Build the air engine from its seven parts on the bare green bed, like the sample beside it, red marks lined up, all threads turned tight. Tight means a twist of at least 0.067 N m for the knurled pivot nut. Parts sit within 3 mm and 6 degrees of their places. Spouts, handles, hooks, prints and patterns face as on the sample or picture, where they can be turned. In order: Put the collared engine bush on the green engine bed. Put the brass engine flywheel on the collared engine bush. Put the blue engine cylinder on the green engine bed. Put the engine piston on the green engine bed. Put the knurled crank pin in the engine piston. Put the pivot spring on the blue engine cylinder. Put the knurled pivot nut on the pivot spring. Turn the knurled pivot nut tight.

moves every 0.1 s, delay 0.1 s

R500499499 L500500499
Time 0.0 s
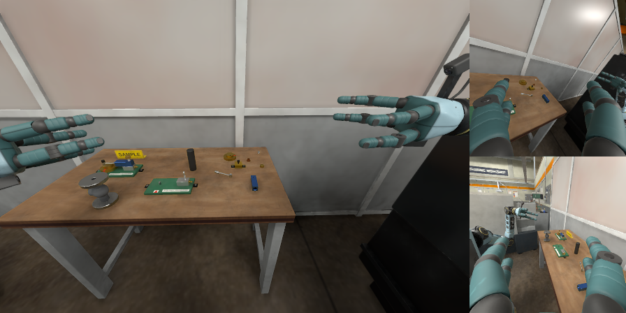C530 R557521323402507520520496598112t519434631i519566631m481566631r481434631e614582272 L431529318562507578573460445112t519566631i519434631m481434631r481566631e394599256

R500498499 L500498499
R500495499e500496500 L500495499e500496500
R500490499e500491500 L500490499e500491500
R500485498e500485500 L500485499e501485500
R500479498e500480500 L500479498e501480500
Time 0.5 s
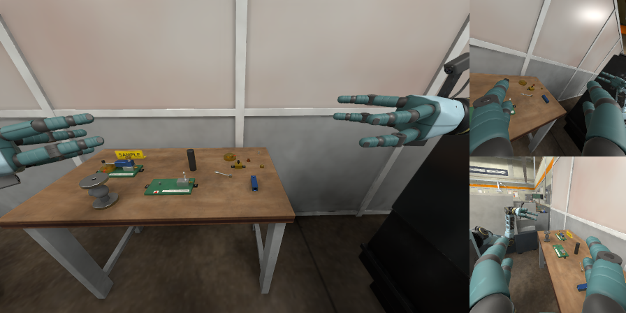C530 R557521323402507520520496598112t519434631i519566631m481566631r481434631e614582272 L431529318562507578573460445112t519566631i519434631m481434631r481566631e394599257

R500474499e500475501 L500474499e500475500
R499469499e500470502 L500469499e498470501
R499466499e500468503 L500466499e497467502
R500468499e500469502 L500468499e498469501
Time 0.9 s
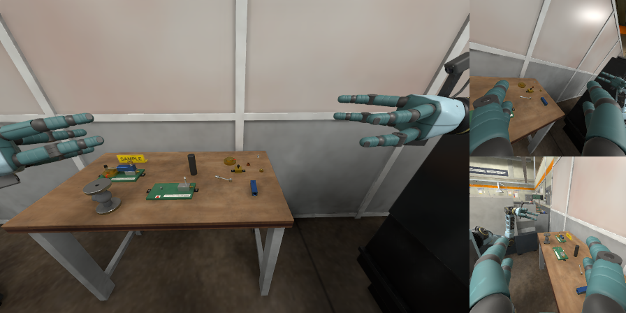C530 R557521323402507520520496598112t519434631i519566631m481566631r481434631e614582272 L431528318562507578573460445112t519566631i519434631m481434631r481566631e393599257

R500470499e500471501 L499470498e499471500
R500472499e500472500 L499472499e500473500
R500472499e500472500 L500472499e500473500
R500473499e500473500 L500473499e501473500
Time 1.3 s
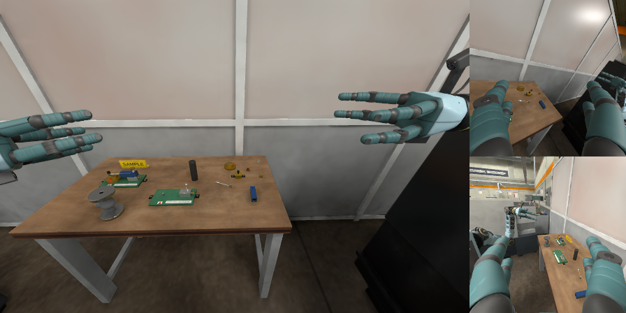C530 R557520323402507520520496598112t519434631i519566631m481566631r481434631e614581273 L431527318562507578573460445112t519566631i519434631m481434631r481566631e393598257

R500472499e500473500 L500472499e500473500
R500473498e500473500 L500473498e500473500
R500473498e500474500 L500473499e500474500
R500474498e499474500 L500474499e501474500
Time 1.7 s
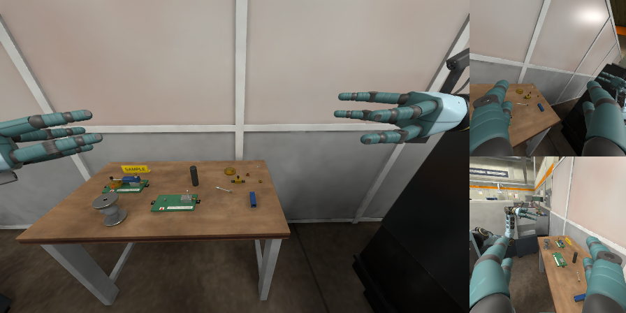C530 R557520323402507520520496598112t519434631i519566631m481566631r481434631e614581273 L431527318562507578573460445112t519566631i519434631m481434631r481566631e393597257

R500472499e499473501 L500472499e501473500
R500471499e499471501 L500471499e500472500
R500471499e500472500 L500471498e500472500
R500471499e500472500 L500471498e500472500
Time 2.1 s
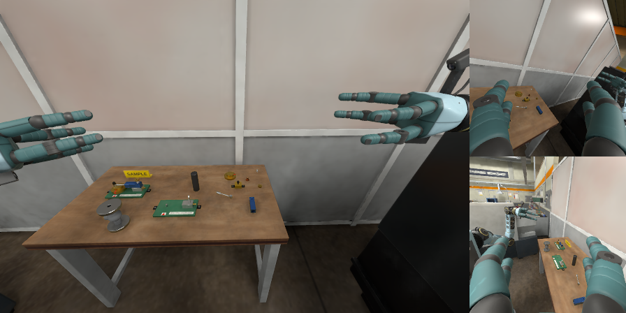C530 R557520323402507520520496598112t519434631i519566631m481566631r481434631e614581273 L431527318562507578573460445112t519566631i519434631m481434631r481566631e393598257

R500471499e500471500 L499471498e500472500
R500471499e500471501 L499471499e500471500
R499471498e500472501 L500471499e500472500
R499472498e500472500 L500472499e500472500
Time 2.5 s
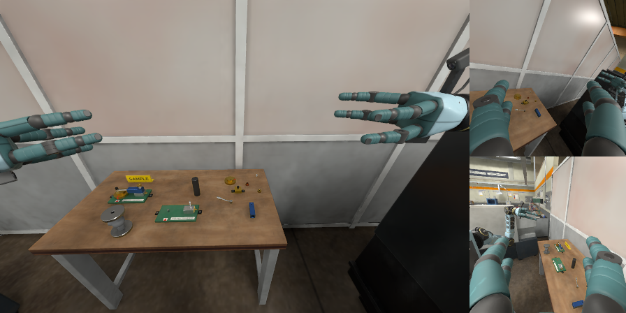C530 R557520323402507520520496598112t519434631i519566631m481566631r481434631e614581273 L431527317562507578573460445112t519566631i519434631m481434631r481566631e393597257

R500473498e500473500 L500473499e501473500
R500473499e500473500 L500473499e501473500
R500471499e499472501 L500472498e500473500
R500471499e500472501 L500472498e500472500
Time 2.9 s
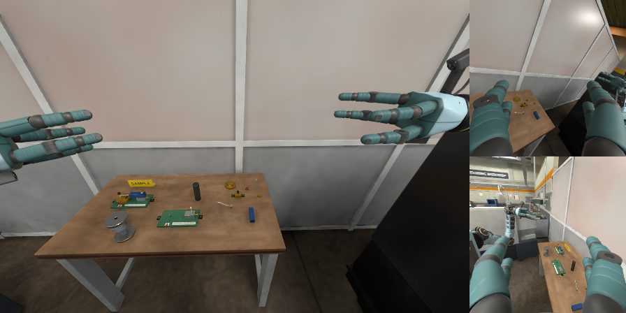C530 R557520323402507520520496598112t519434631i519566631m481566631r481434631e614581273 L431527318562507578573460445112t519566631i519434631m481434631r481566631e393598257

R500472498e500473501 L500472498e500473500
R500474498e500474500 L500473499e501474500
R500476498e499476499 L500476499e503476499
R500481499e499479498 L500480499e504481498
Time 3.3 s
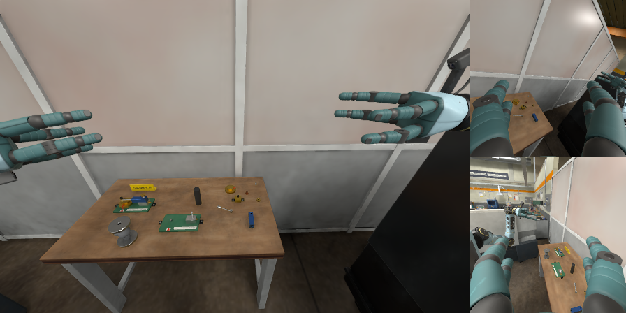C530 R557519323402507520520496598112t519434631i519566631m481566631r481434631e614580273 L431527317562507578573460445112t519566631i519434631m481434631r481566631e393596257

R500486499e499485498 L500486499e503486498
hold
hold
hold
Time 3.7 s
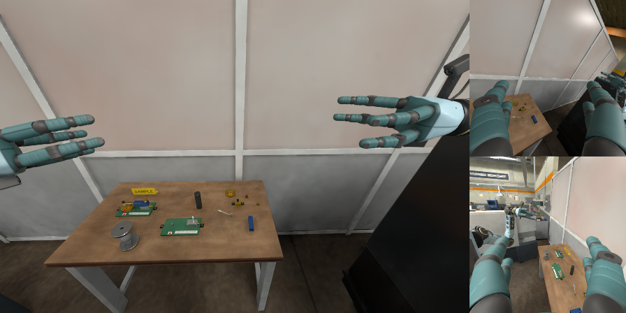C530 R557521323402507520520496598112t519434631i519566631m481566631r481434631e614582272 L431529318562507578573460445112t519566631i519434631m481434631r481566631e394599256

hold
B502500501
B507501506
L499499499 B515501513
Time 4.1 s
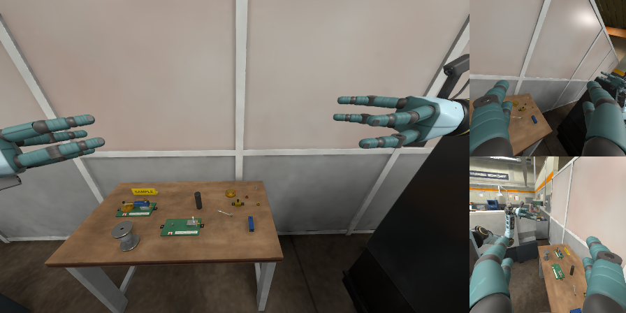C530 R557521323402507520520496598112t519434631i519566631m481566631r481434631e614583272 L431529318562507578573460445112t519566631i519434631m481434631r481566631e394599257

B524502521
R498500503 B532503528
B539504533
B545505538
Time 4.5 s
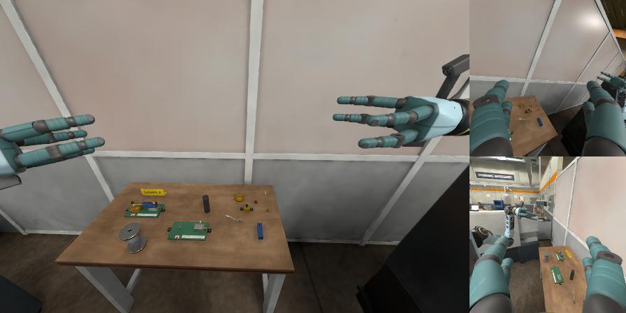C530 R557521323402507520520496598112t519434631i519566631m481566631r481434631e614583269 L431529318562507578574460445112t519566631i519434631m481434631r481566631e394599256

B550506543
B554506546
B556506548
B557507549
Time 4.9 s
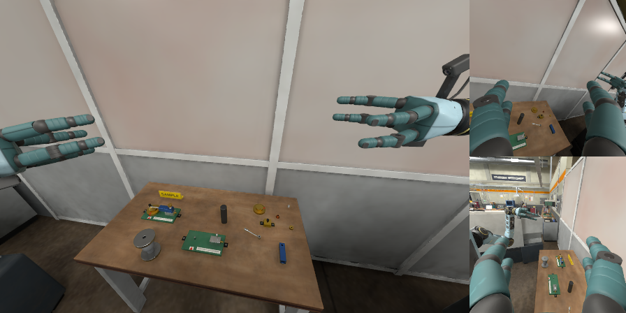C530 R557521323402507520520496598112t519434631i519566631m481566631r481434631e614583273 L431529318562507578574460445112t519566631i519434631m481434631r481566631e393599257

B556507549
B555507547
B552506545
B548505541
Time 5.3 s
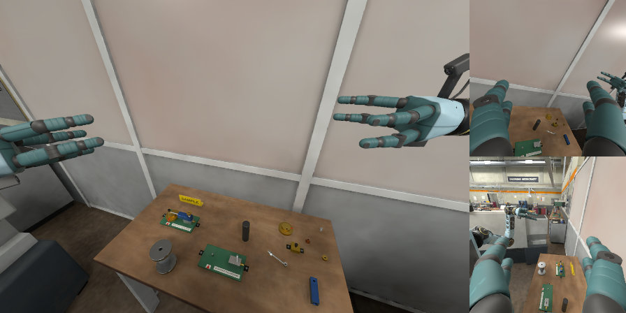C530 R557521323402507520520496598112t519434631i519566631m481566631r481434631e615582267 L431529317562507578573460445112t519566631i519434631m481434631r481566631e395599255

B542504537
B536504531
B529503525
B521502518
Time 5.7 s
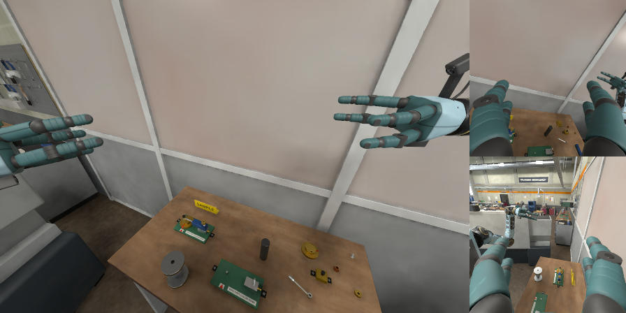C530 R557521322402507520520496598112t519434631i519566631m481566631r481434631e614582271 L431529317562507578573460445112t519566631i519434631m481434631r481566631e394599255

B512501511
hold
hold
hold
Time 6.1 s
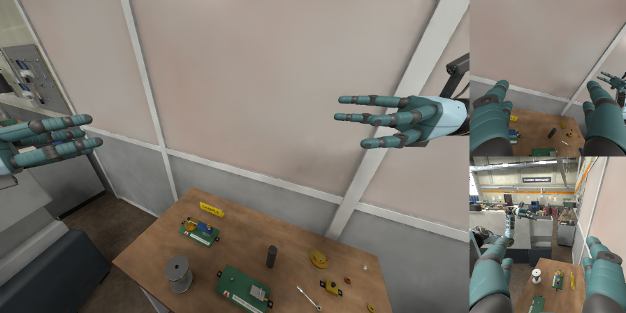C530 R557521322402507520519496598112t519434631i519566631m481566631r481434631e614582271 L431529317562507578573460445112t519566631i519434631m481434631r481566631e394599255

hold
hold
hold
hold
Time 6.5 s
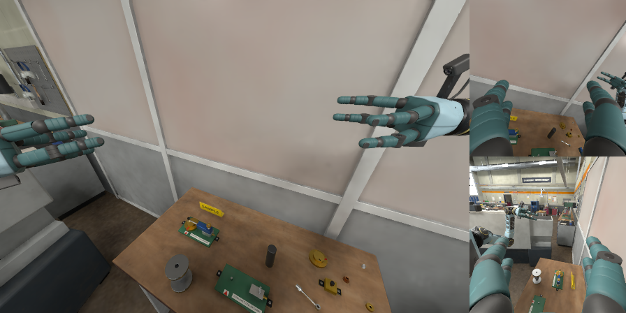C530 R557521323402507520520496598112t519434631i519566631m481566631r481434631e614583272 L431529318562507578573460445112t519566631i519434631m481434631r481566631e394599256

hold
hold
R500500499499500500500
R499500500496500502500
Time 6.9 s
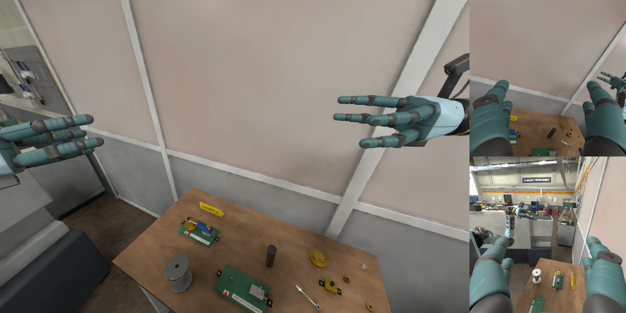C530 R557521323402507520520496598112t519434631i519566631m481566631r481434631e614583272 L431529317562507578573460445112t519566631i519434631m481434631r481566631e394599256

R497501501491500505500
R496501502485500508500
R494502503478499512500
R493503504471499515500
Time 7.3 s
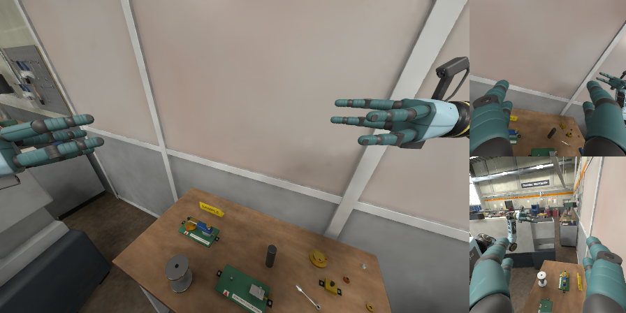C530 R556522323402504519519508598112t519434631i519566631m481566631r481434631e614583272 L431529318562507578573460445112t519566631i519434631m481434631r481566631e394599256

R493505506463498519500
R493505508455497523500
R494507511448495526500
R495509514442494529500
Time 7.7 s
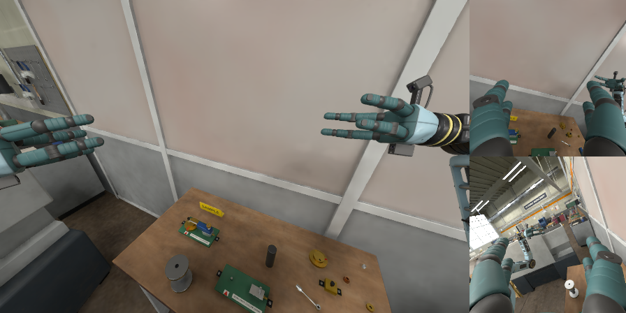C530 R554523326402490518511551585112t519434631i519566631m481566631r481434631e614587269 L431529318562507578573460445112t519566631i519434631m481434631r481566631e394599256

R497512517436491532500
R500515519430489536500e499519479
R503519522425487540500e498520477
R507524526421484544500e499519474
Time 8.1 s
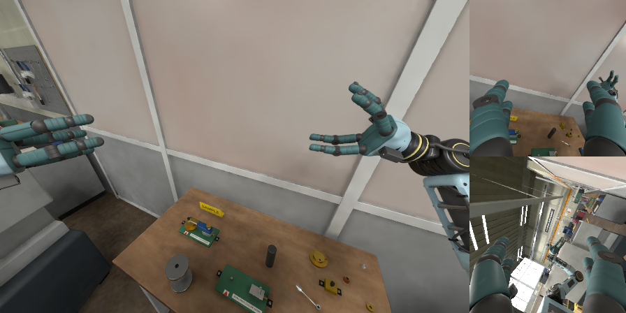C530 R553526331406473522483591538112t519434631i519566631m481566631r481434631e614592263 L431529318562507578573460445112t519566631i519434631m481434631r481566631e394599256

R510531528418482548500e499518472
R514539531417480552500e499516470
R518547532416480557500e499514467
R521557531417480562500e499512466
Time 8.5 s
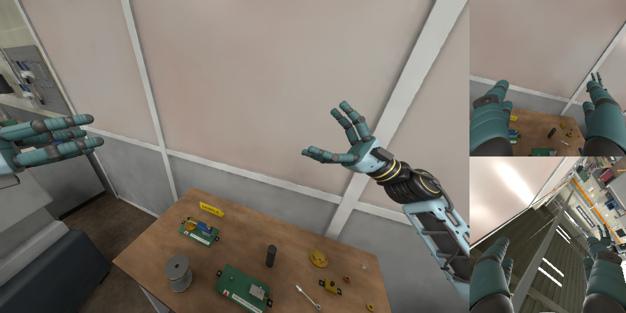C530 R557536342422454543437553443112t519434631i519566631m481566631r481434631e613598255 L431529318562507578573460445112t519566631i519434631m481434631r481566631e394599256

R523567529418481566500e500509464
R526576525420484571500e500507463
R529585520423489574500e501503463
R533592513427496577500
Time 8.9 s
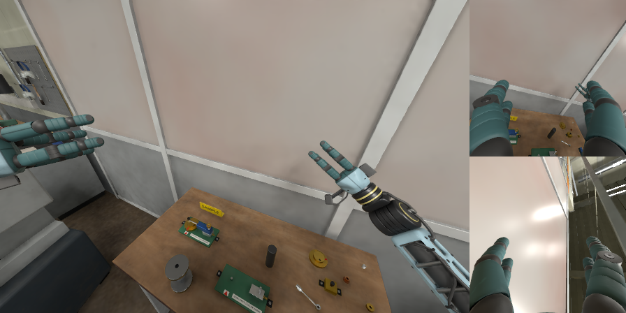C530 R565558353445459573455442433112t519434631i519566631m481566631r481434631e613602243 L431529318562507578573460445112t519566631i519434631m481434631r481566631e394599256

R536598505431504579500
R540604495434513579500e502494464
R542607483438521576500e503490465
R544606470443530572500e504487467
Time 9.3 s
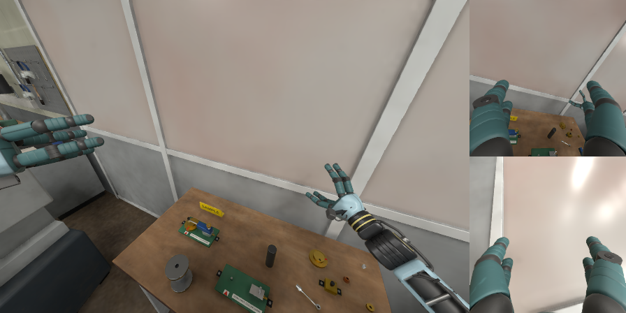C530 R577591355473492596530405501112t519434631i519566631m481566631r481434631e613602231 L431529318562507578573460445112t519566631i519434631m481434631r481566631e394599256

R543602457447537566500e504485470
R540596445451542558500e504484473
R536587436455545549500e504484477
R530575431460545540500e504484480
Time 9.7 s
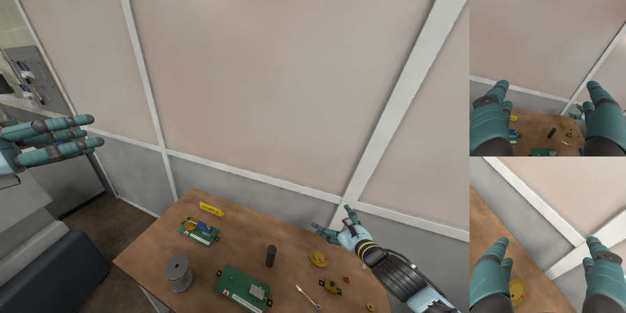C530 R592625342500541591590460518112t519434631i519566631m481566631r481434631e614598220 L431529318562507578573460445112t519566631i519434631m481434631r481566631e394599257

R524561430465543532500e503485484
R519548434470539525500e503486487
R514536441475534518500e503488491
R510526451479527513500e503491494
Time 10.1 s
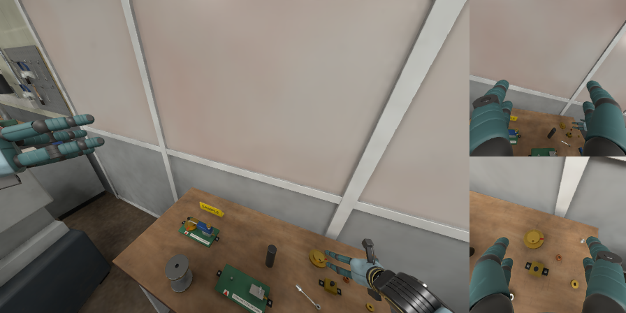C530 R599645322514573567599494486112t519434631i519566631m481566631r481434631e615593213 L431529318562507578573460445112t519566631i519434631m481434631r481566631e394599257

R507517464485520508500e503493497
R504509477490512504500e502496499
R502504489495506502500e501498501
Re501499501
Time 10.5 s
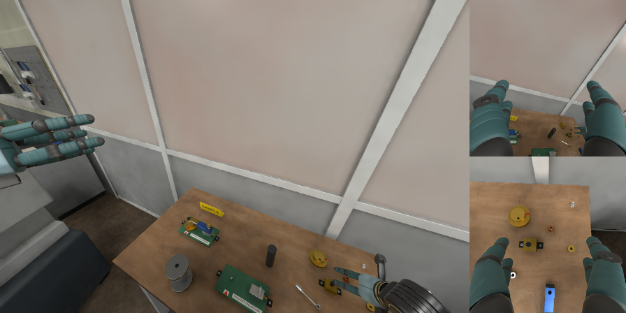C530 R602653308519586547592500461112t519434631i519566631m481566631r481434631e616590211 L431529318562507578573460445112t519566631i519434631m481434631r481566631e394599257

hold
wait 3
R500499499
hold
hold
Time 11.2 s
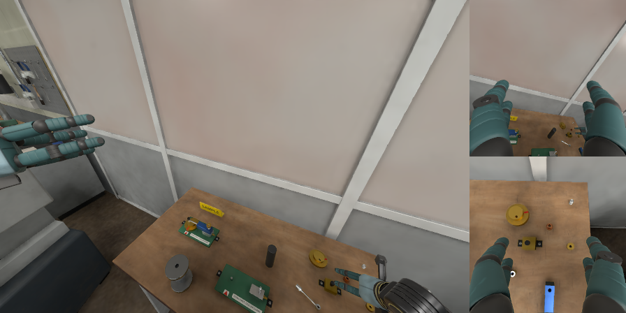C530 R602653307520587545592500460112t519434631i519566631m481566631r481434631e616590211 L431529318562507578573460445112t519566631i519434631m481434631r481566631e394599257

R505500510500502500500t500507500i500493500m500493500r500507500e496512507
R510502522500505500500t500512500i500488500m500488500r500512500e496520518
R515510534500508500500t500511500i500489500m500489500r500511500e498524532
R518520539500511500500t500511500i500489500m500489500r500511500e498524541
R515532534501512499500t500511500i500489500m500489500r500511500e494524538
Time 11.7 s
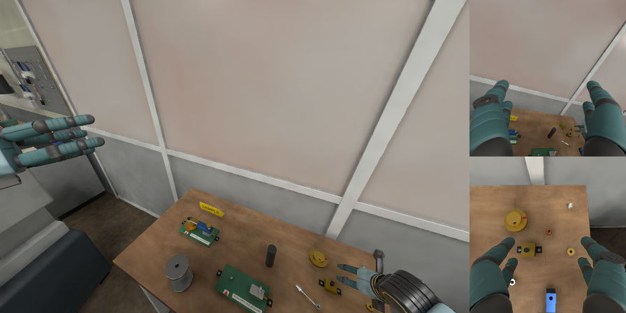C530 R605654313521587544590500456095t519445631i519556632m481556632r481444632e615595216 L431529318562507578573460445112t519566631i519434631m481434631r481566631e394599257

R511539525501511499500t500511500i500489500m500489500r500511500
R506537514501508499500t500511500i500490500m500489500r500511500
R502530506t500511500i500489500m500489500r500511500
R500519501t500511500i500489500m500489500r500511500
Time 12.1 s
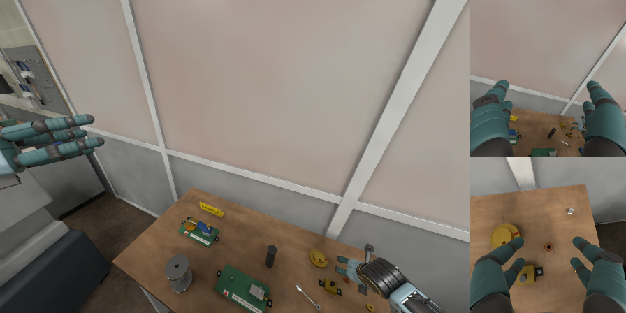C530 R609665322528587541584499445069t519458631i519544632m481543632r481456632e612603226 L431529318562507578574460446112t519566631i519434631m481434631r481566631e394599256

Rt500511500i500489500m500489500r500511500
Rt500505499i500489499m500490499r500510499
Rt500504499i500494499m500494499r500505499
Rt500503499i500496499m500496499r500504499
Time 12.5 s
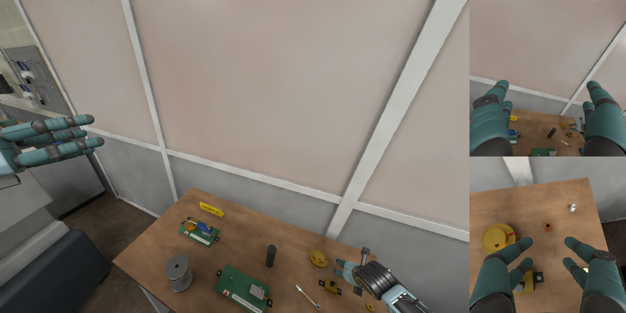C530 R609670323528587541583499444046t519470631i519533632m481532632r481468632e610605227 L431529318562507578573460445112t519566631i519434631m481434631r481566631e394599257

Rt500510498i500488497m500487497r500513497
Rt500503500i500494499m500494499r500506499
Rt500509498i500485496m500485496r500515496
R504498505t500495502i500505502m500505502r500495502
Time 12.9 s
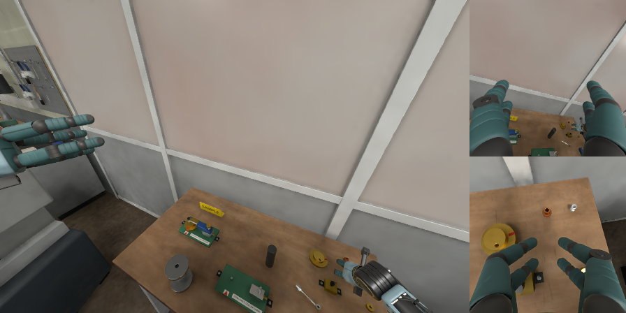C530 R609670323528587541583499444028t519478630i519522629m481521629r481478629e610605227 L431529318562507578573460445112t519566631i519434631m481434631r481566631e394599257

R511495515t500495501i500507502r500493502
R519493528500500501500
R526493539500499501500e504499534
R527497540m500502500
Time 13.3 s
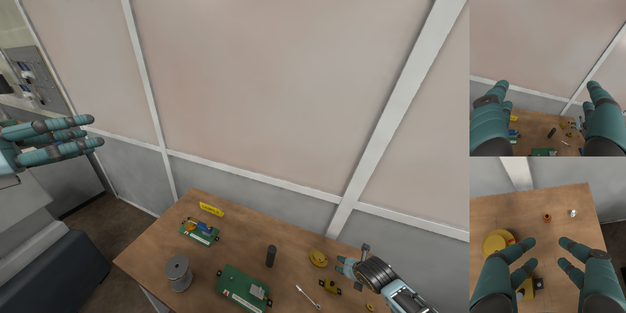C530 R612669327528587541583500444034t519474631i519525631m481525631r481475631e611605231 L431529318562507578573460445112t519566631i519434631m481434631r481566631e394599257

R524503534
R516507522
hold
hold
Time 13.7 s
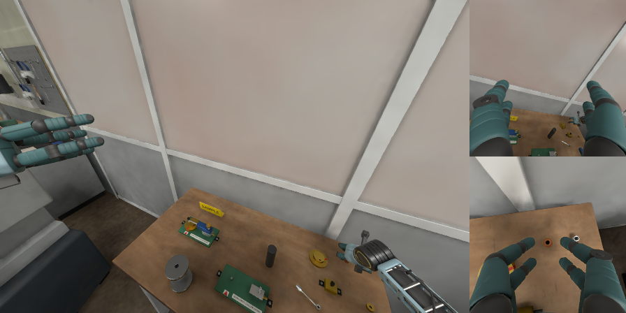C530 R620670338527587541583500445036t519474631i519526631m481526631r481474631e610606241 L431529318562507578574460446112t519566631i519434631m481434631r481566631e394599256

R501500500
hold
hold
R503505505t500504500i500495500m500495500r500505500
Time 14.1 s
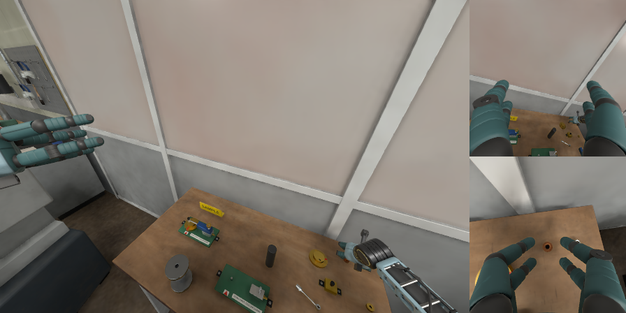C530 R621670340527587541583500445036t519474631i519526631m481526631r481474631e610606242 L431529318562507578573460445112t519566631i519434631m481434631r481566631e394599256

R506510510
R508513512t500504500i500495500m500495500r500505500
R507514511t500504500i500495500m500495500r500505500
R506514508t500504500i500495500m500495500r500505500
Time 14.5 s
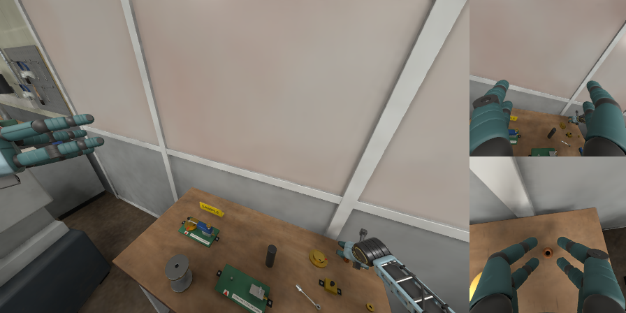C530 R623674343527587541583500445027t519478631i519521631m481522631r481479631e608607245 L431529318562507578573460445112t519566631i519434631m481434631r481566631e394599256

R505512506t500504500i500495500m500495500r500505500
R503509504t500504500i500495500m500495500r500505500
Rt500504500i500495500m500495500r500505500
Rt500504500i500495500m500495500r500505500
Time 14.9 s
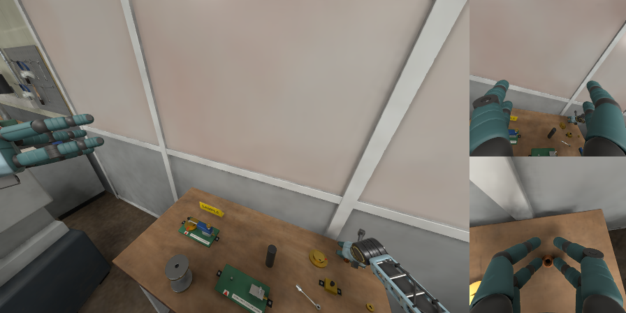C530 R624677345527587541583500445016t519483631i519515631m481516631r481484631e606609248 L431529318562507578573460445112t519566631i519434631m481434631r481566631e394599256

Rt500504500i500495500m500495500r500505500
Rt500504500i500495500m500500499r500499500
Rt500504500i500495500m500500499
Rt500504500i500495500r500500499
